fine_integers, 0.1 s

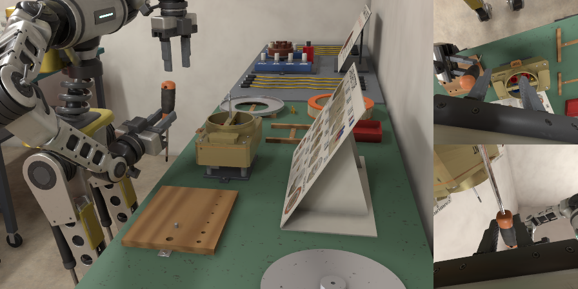R 295 -111 180, 32 91 27, -95 32 4, 27. L 299 -13 284, 0 -1 -100, 48 88 0, 50. Base. Camera 693 -1163 529, -24 90 -36, 97 24 -4
29492,-11056,17992,-7721,11391,10846,2705,29928,-1341,28401,7758,30405,-88,5003,0,0,0

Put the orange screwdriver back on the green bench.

31135,-15806,16212,-7073,13901,9613,1420,30911,3741,28301,10784,29526,84,5003,-2,3,2
